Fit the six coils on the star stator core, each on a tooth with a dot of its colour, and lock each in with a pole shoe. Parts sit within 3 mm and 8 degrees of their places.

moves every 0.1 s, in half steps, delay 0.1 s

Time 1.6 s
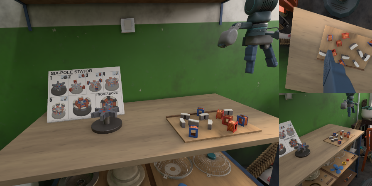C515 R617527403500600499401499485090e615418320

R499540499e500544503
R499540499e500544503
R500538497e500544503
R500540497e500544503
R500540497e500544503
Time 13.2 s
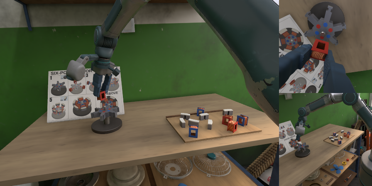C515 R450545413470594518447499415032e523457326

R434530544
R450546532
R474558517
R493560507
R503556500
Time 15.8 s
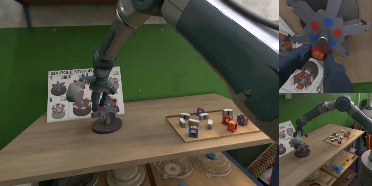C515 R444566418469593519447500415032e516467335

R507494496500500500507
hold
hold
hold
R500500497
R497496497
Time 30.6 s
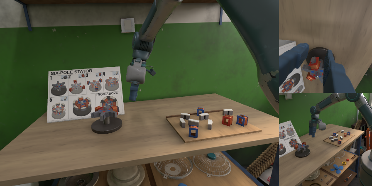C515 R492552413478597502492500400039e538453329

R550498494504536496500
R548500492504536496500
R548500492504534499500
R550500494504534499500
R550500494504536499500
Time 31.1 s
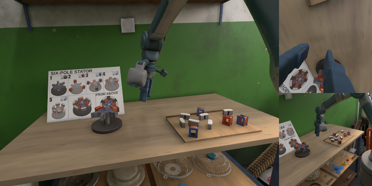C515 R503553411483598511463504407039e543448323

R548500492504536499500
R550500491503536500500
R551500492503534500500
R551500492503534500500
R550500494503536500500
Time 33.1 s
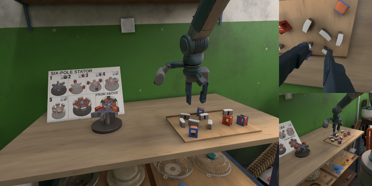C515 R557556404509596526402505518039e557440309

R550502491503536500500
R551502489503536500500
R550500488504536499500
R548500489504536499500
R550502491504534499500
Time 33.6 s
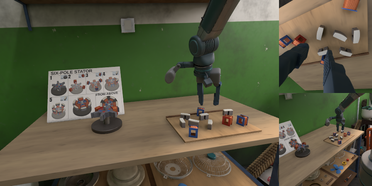C515 R571557402518595524413504549039e560440308

R550502491506534500500
R551510492506534500500
R554522495507534499500
R549536502506528497500
R537542506504516499500
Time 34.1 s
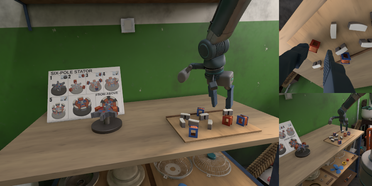C515 R584560400525594522433501574039e563441311

R520536506501506499500
hold
R500500497
hold
hold
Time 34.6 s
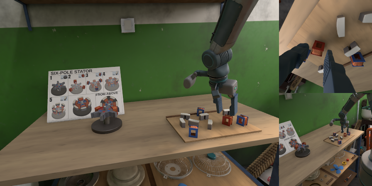C515 R590567401527594521439500579039e564443317

hold
hold
R499498499
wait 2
R504514499
R508530500
R511538503
R510534504
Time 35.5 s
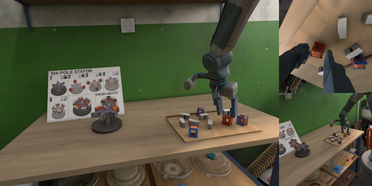C515 R590571401527594521439500579039e565444319

R510530504
R507526504
R504516501
hold
hold
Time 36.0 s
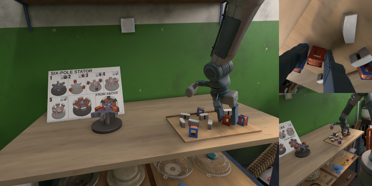C515 R593579403527594521439500579039e566448325

R500496497500500500461
hold
hold
R499498499
hold
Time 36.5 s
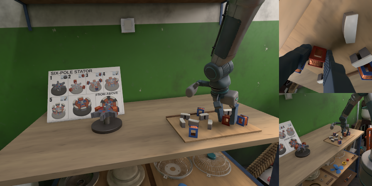C515 R593579403527594521439500579032e566448325

hold
R499494499
R499480499
R499460499
R500440497
R500430497
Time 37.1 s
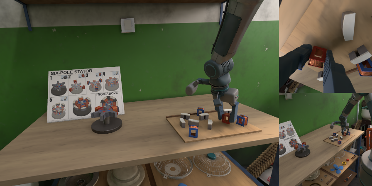C515 R593575403527594521439500579032e566446323

R500438500
R500454500
R499476499
hold
hold
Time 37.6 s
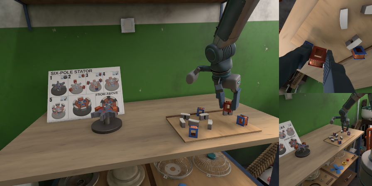C515 R593562403527594521439500579032e565443315

hold
R470494495500494503500
R439490492500488506500
R407488490500484508500
R390490487498480513500
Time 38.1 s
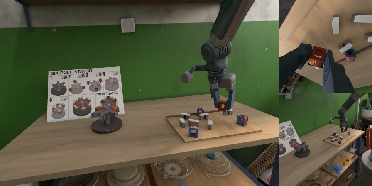C515 R585561402524595522434499575032e564442313

R381488487500478514500
R381486487501478516500
R380486488503478514500
R381488490501476513500
R383488488501476510500
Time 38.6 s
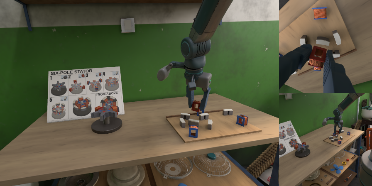C515 R557559400510596526423491563032e557440307

R383486488503478509500
R381486487503480509500
R383486488504478507500
R383488488504478504500
R383488488504480501500
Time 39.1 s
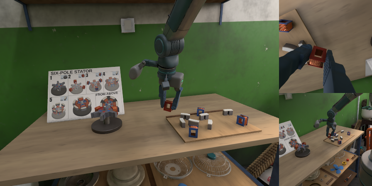C515 R523556397498595530411484544032e551439305

R383486488503480500500
R384486487504480499500
R386486488504480496500
R386486488504480493500
R386488488504480493500
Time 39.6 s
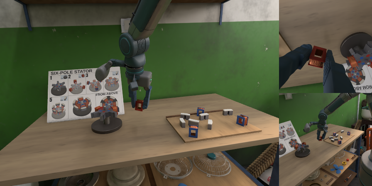C515 R492553395496595532405487527032e541441306

R387488487504482493500
R388486488503482492500
R391488489503482492500
R397502489503482492500
R411520489503484492500
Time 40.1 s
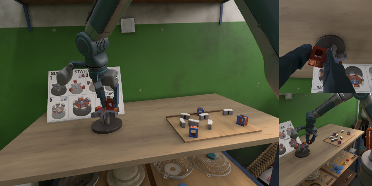C515 R462551392499594534401495510032e526447310

R444544494503490494500
R475562497
R496562499
R503552497
R503530497
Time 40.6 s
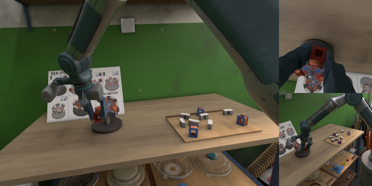C515 R452565391500593536400499504032e514455314

hold
hold
hold
R503496500500498500500
hold
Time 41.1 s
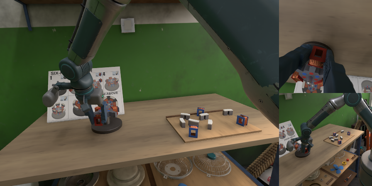C515 R452568391500593536400499504032e512456315

hold
R506498500
R508498503
R508498506499500499500
R506498509
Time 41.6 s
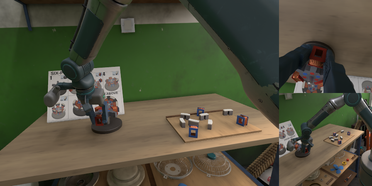C515 R453568392500593536400499503032e513456316

R504498513
R503496517
R504498521
R504498521
R504498521
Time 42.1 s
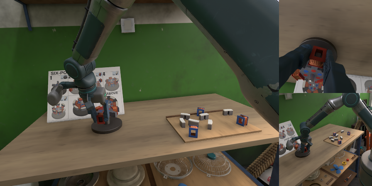C515 R453568397501594535400499503032e512457318

R501498524
R504498524
R504498518
R503498509
hold
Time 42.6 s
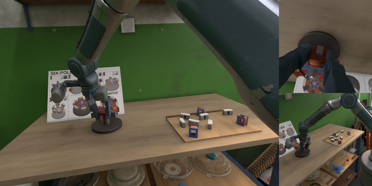C515 R453568402501594534400499504032e512460321

hold
R500498503501500501510
R500498503501500501507
hold
hold
R501494496
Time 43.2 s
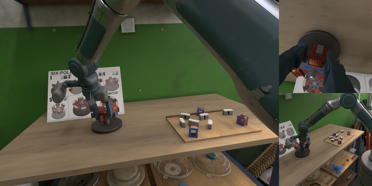C515 R453568403500594535400499504039e512460322

R497494494
R497482494
R499460496
R507436496
R517420495499500501500
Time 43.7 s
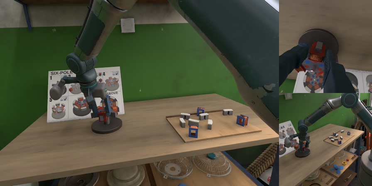C515 R452563402500594535400499504039e512459320

R543430489497504506500
R578462480496506510500
R602490473494508511500
R609500472496510513500
R608504473494510511500
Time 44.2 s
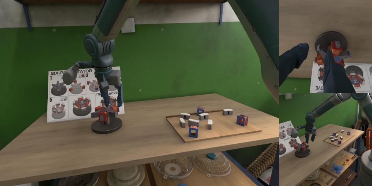C515 R470552397495594532401491508039e526448313

R608504473494510508500
R609504472494510506500
R609504472496510504500
R611502473497512500500
R611502473499512496500
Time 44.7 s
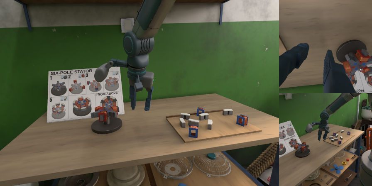C515 R498554390490595530403484518039e543440303

R612504472500512492500
R614504473500514489500
R612504475502514484500
R612502475503514483500
R609510478503514483500
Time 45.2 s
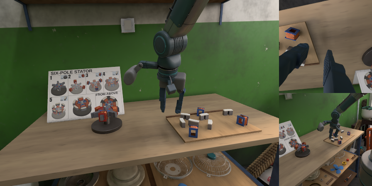C515 R524555384499595531404490528039e553436294

R602524485503512486500
R578538497502510487500
R545546506
R518538510
R506518506
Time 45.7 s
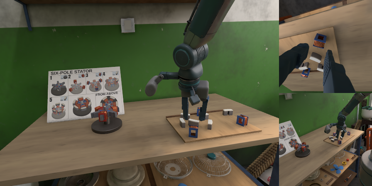C515 R547564382511594531407499536039e555436294

hold
hold
hold
R504514507
R510528513501498499500
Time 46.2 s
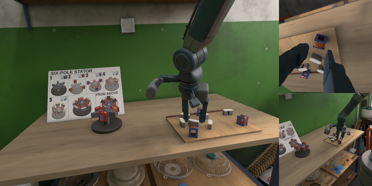C515 R547566382512594532407500536039e555437297

R510536516
R507534513500498500500
R505532511
R506528509
R503516503
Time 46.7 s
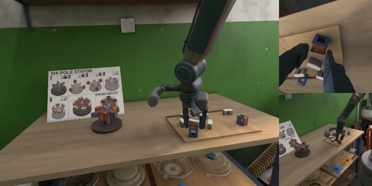C515 R549575386512594532406500535039e553440307

hold
hold
R500498500501500501461
hold
hold
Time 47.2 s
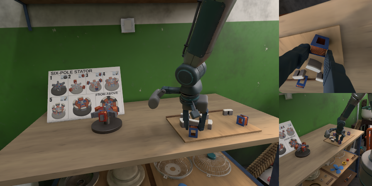C515 R549577387512594532406500535033e553440309

R500498497
R500494497
R500480497
R500460500
R501442499
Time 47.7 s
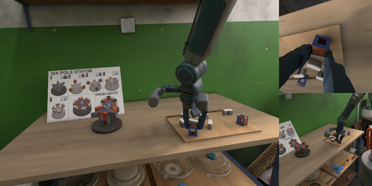C515 R549574387512594533406499535032e553440308

R500432497
R500440497
R500454500
R501476499
hold
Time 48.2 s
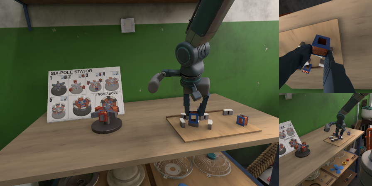C515 R549561386511594532406499535032e556437296

hold
hold
hold
R476494512499498501500
R450490526499494504500
R426488541498492507500
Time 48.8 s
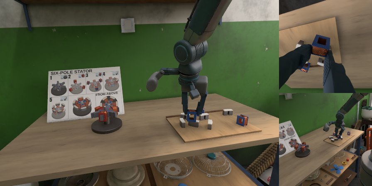C515 R546560388511594532406499534032e556437297

R412486547500490511500
R404486551498490513500
R403486552500490511500
R403486552501488510500
R403484552501488510500
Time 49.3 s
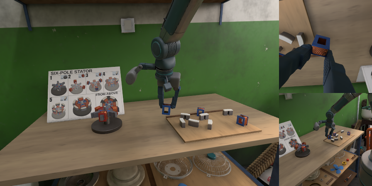C515 R522557402500595531404492526032e549440307

R406484552501490507500
R404484554503490506500
R404484554501492504500
R406484552503492503500
R407484554503492500500
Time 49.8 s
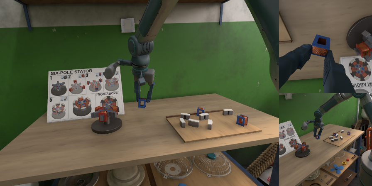C515 R499554415494595531402488518032e539447319

R409484552503492497500
R409484552506492494500
R409484552506492492500
R409484552506492492500
R412488552504494493500
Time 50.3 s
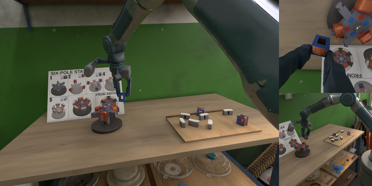C515 R472550431497594533401493511032e524459331

R420504547504494493500
R433522540504494493500
R457546525
R484558510
R500558500
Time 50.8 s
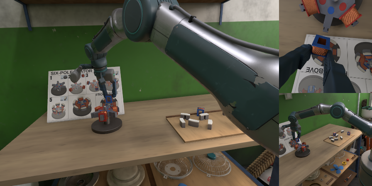C515 R455557442501594535400499506032e510479343

R503548497
R503528497
R501508499
hold
hold
hold
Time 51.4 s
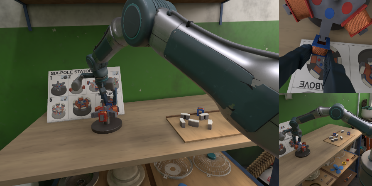C515 R455566442501594535400499506032e509482344

hold
R504496499
R506494497
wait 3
R502496493
R500494486500502500500
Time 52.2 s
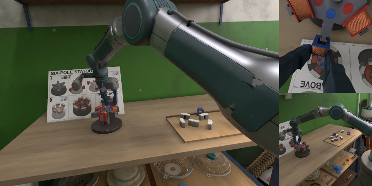C515 R455566442501594535400498506032e509481344

R499492482
R499494479
R500496477
R502494476
R503496475
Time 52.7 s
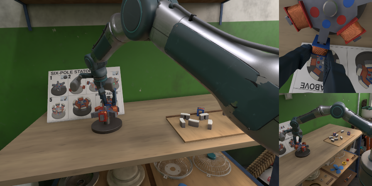C515 R455566438501593536400499507032e509478341

R502496473
R502496473
R500496475
R500496483
R502496493499500499500
